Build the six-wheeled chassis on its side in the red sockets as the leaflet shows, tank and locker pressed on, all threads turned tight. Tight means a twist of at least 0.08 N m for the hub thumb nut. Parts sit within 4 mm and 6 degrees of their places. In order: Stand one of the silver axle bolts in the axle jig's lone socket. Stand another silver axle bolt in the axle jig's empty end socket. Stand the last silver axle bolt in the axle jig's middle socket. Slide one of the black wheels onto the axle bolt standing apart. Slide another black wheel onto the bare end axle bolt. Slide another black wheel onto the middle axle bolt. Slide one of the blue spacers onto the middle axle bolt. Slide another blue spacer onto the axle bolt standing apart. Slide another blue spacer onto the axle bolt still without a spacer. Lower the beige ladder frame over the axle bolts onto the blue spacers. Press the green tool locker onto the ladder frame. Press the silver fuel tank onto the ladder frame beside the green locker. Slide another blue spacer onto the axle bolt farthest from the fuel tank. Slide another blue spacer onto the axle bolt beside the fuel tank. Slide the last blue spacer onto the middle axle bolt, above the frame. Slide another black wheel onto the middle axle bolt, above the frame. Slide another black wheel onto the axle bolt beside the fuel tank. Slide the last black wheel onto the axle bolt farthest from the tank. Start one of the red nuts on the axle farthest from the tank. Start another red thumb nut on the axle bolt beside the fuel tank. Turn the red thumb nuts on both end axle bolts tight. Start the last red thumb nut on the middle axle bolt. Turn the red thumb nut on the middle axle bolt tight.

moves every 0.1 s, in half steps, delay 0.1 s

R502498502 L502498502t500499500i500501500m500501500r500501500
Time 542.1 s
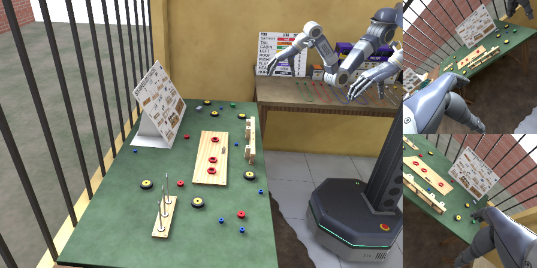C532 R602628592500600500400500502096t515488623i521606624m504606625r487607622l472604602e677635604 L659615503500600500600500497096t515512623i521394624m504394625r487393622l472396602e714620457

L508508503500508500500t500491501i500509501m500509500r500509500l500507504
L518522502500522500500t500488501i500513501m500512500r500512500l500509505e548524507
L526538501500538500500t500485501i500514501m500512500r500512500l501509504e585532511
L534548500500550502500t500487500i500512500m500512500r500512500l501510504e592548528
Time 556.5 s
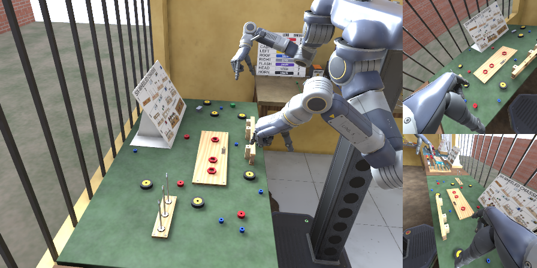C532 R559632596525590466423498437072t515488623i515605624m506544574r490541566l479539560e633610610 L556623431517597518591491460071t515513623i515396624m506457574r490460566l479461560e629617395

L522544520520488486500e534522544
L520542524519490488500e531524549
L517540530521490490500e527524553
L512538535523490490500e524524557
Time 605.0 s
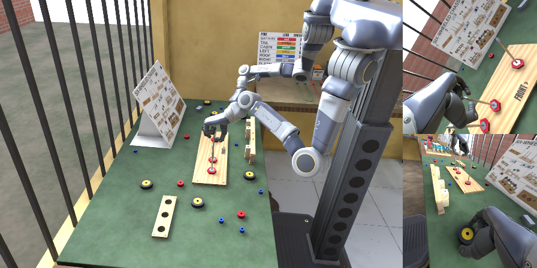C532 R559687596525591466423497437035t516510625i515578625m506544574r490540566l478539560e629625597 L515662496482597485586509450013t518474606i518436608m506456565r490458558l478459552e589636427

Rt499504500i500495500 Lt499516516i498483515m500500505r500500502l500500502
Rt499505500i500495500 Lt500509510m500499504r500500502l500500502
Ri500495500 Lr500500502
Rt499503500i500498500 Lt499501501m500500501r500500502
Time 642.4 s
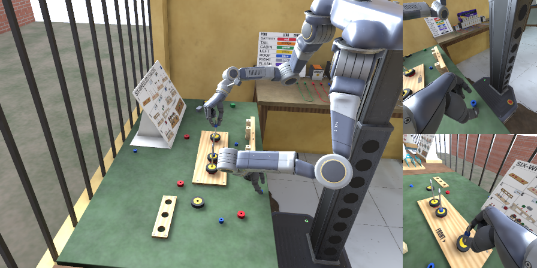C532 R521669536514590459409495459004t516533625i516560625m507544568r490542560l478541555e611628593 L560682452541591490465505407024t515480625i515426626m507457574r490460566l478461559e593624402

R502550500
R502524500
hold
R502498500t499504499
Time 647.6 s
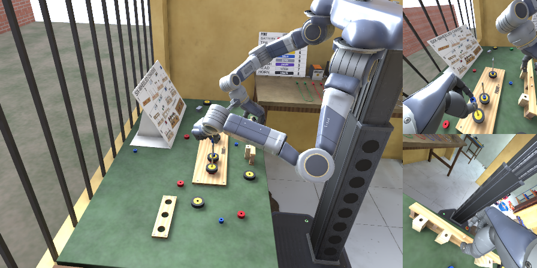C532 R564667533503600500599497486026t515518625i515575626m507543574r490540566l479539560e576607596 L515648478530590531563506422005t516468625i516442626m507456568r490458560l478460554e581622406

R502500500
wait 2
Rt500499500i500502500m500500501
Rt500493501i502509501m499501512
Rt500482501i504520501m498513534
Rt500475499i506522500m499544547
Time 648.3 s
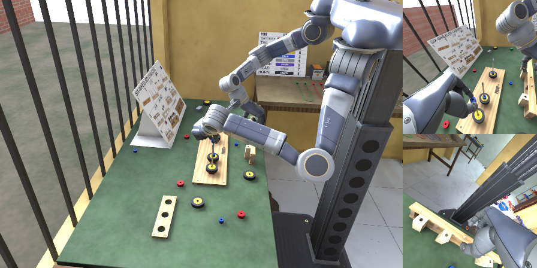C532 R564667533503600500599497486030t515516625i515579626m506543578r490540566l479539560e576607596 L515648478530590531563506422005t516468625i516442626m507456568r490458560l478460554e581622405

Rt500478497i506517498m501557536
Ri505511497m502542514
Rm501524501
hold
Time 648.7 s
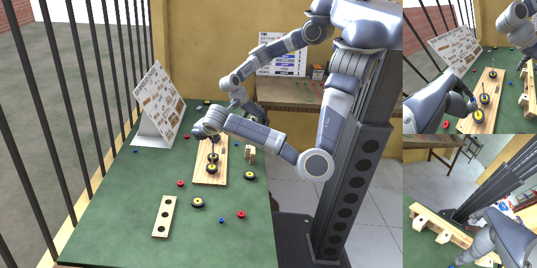C532 R564667533503600500599497486093t515490623i522600626m506596626r490540566l479539560e576607596 L515648478530590531563506422005t516468625i516442626m507456568r490458560l478460554e581622405

hold
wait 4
Rt500504501i500501500m500499500
R502498500t500515502i500493500m500490500 L502500502
Rt500517501i500491500m500488500
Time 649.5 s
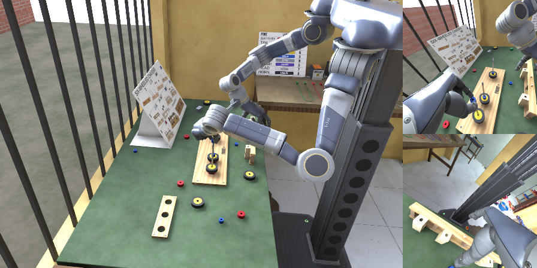C532 R564667533503600500599497486096t515489623i523602626m506606625r490540566l479539560e576607596 L515648478530590531563506422005t516468625i516442626m507456568r490458560l478460554e581622405

R502498500t500513500i500490499m500488500 L502502500
Rt500511500i500491499m500488500 L502512500
Rt500513500i500489500m500488500 L502528500
Rt500508500i501488500m500488500 L502554500
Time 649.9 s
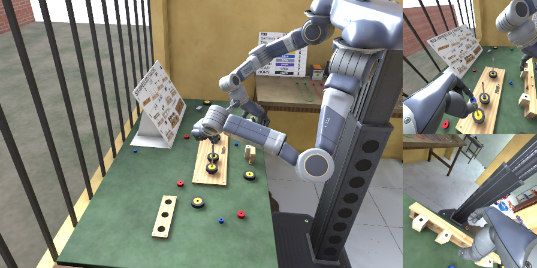C532 R564667533503600500599497486068t515507624i523589625m506591625r490540566l479539560e576607596 L515650478530590531563506422005t516468625i516442626m507456568r490458560l478460554e581623406

Rt500505500i501494500m500489500 L502576500
Rt500503500i500495500m500495500 L502590500e514518520
Ri500497500m500497500 L502594500e510516519
Rt500503500r500500499l500500499 L502574500e506512517
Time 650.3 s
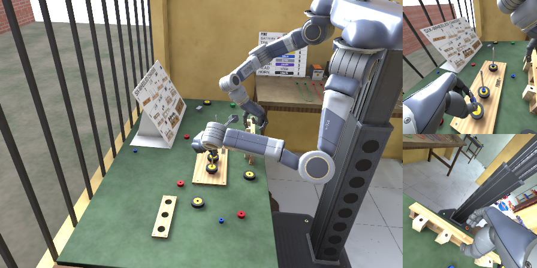C532 R564667533503600500599497486046t515516624i524579625m506577625r490540566l479539560e576607596 L515666478530590531563506422005t516468625i516442626m507456568r490458560l478460554e584627410

Rt500501500r499500500 L504548502
Rt500503500i500498500m500497500r500500499 L502524500
Rt500499500i500499500m500499500r500500501 L502506500
Rt500499500l500500501
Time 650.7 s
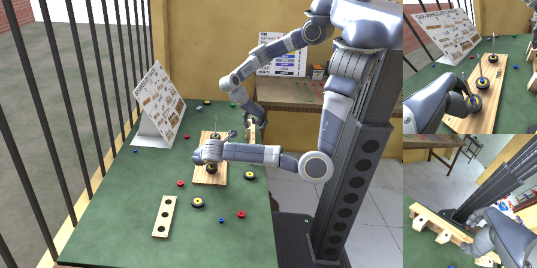C532 R564667533503600500599497486042t515519624i524576625m506575625r490540565l479539559e576607596 L515678478530590531563506422005t516468625i516442626m507456568r490458560l478460554e585629413

hold
R502496500 Lt501495499i501505499
R502484500 Lt500498500i500502500
R502474500 L502496500t500501500i500499500
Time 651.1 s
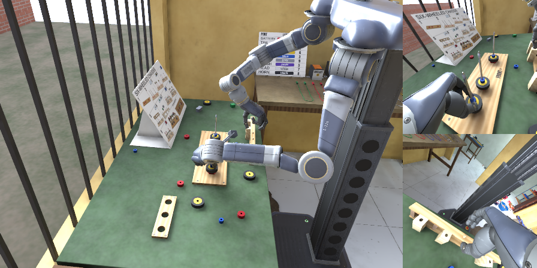C532 R564667533503600500599497486042t515518624i524575625m506575625r490540566l478539560e576607596 L515678478530590531563506422005t516468625i516442626m507456568r490458560l478460554e585629413

R502494500 L502494500t500502500i500498500
R502518500 L500492498t500503499i500497499
R502520500 L489482489t500504500i499496500
R502510500 L476472475t499510500i499488500m500500502r500500502l500500502
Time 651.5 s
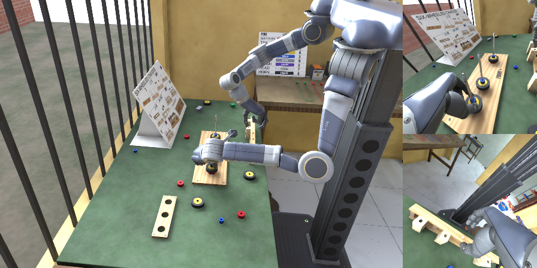C532 R564666533503600500599497486042t515518624i524575625m506575625r490540566l478539560e576607596 L515677478530591530563506422008t516471625i516440626m507456568r490458560l478460554e585629412

L473470451498502504500t499507500i499490500r500502503
L481472428493506509500t499504499m500500502r500501504
L501486408490508515500m499500502r500501503l500500502e517488468
L523502396488512519500m499500502e542494466
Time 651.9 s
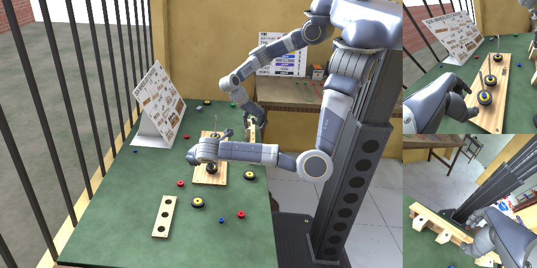C532 R564667533503600500599497486042t515518624i524575625m506575625r490540566l478539560e576607595 L509671468527592528561506421021t515479625i515429626m507456570r490460563l478460556e583625408

L533510391486514521500m500500502r500500502e551500473
L535512393486514519500m500500502l501501502e552500479
L535514393486514519500m500500502e550498481
L533514393486514521500m500500502e548496483
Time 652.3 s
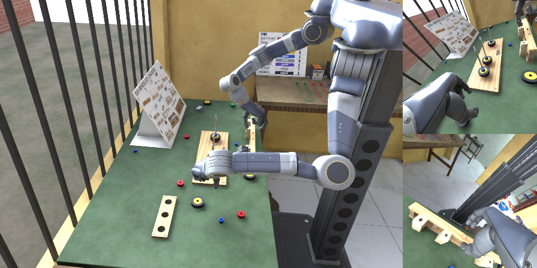C532 R564667533503600500599497486042t515518624i524575625m506575625r490540566l478539560e576607596 L514673443515598516552507415021t515478624i515428626m506456572r490460566l478460558e594625402

L533512397488514521500
L530514409488512517500m500500501
L520524440493508511500
L511532473495504506500
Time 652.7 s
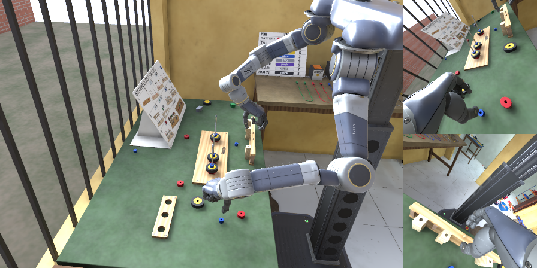C532 R564667533503600500599497486042t515518624i524575625m506575625r490540566l478539560e576607595 L521677420500600506543506410021t515478624i515428626m506457574r490460566l479461559e604625400

L503522492
L500508500
L502502502500500500500
hold
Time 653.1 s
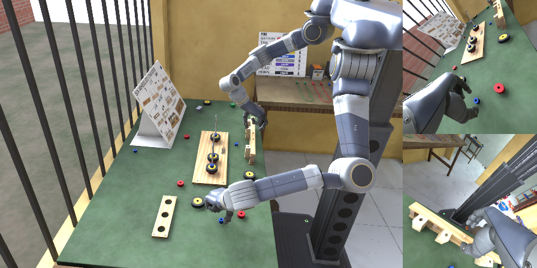C532 R564667533503600500599497486042t515518624i524575625m506575625r490540566l478539560e576607595 L522681416498600505541505409021t515478624i515428626m506457574r490460566l479461559e605625400

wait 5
L502498502
hold
hold
hold
Lt500503501i501495500m500500504
Lt500513502i502485501m499495523
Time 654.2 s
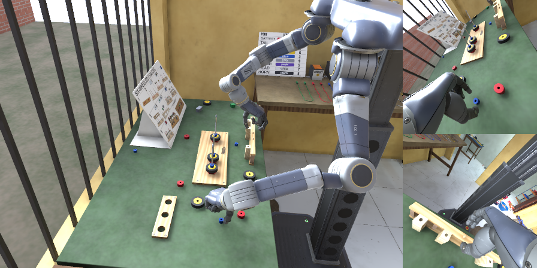C532 R564667533503600500599497486042t515518624i524575625m506575625r490540566l478539560e576607595 L522682416498600505541505409021t515478624i515428626m506457574r490460566l479461559e605625401

Lt500525501i505475500m497472544
Lt500527498i508474498m498448543
Lt500521497m498450525
Li504491498m503465506
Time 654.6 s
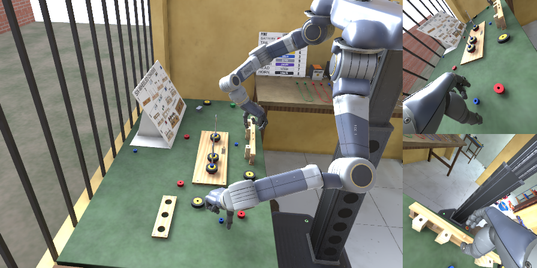C532 R564667533503600500599497486042t515518624i524575625m506575625r490540566l478539560e576607595 L522682416498600505541505409070t515502625i520403626m503430619r490460566l479461559e605625401

Lm503483500
hold
hold
R503500506t500504500i500496500m500496500
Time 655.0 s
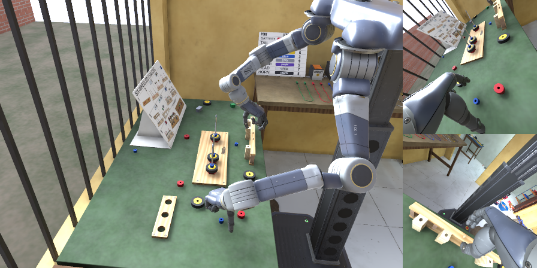C532 R564667533503600500599497486042t515518624i524575625m506575625r490540566l478539560e576607595 L522682416498600505541505409096t515512623i524394624m506394625r490460566l479461559e605625401

R505504509t500505500i500495500m500495500
R503510506t500505500i500495500m500495500
R502516504t500505500i500495500m500495500
R502520502t500504500i500495500m500495500
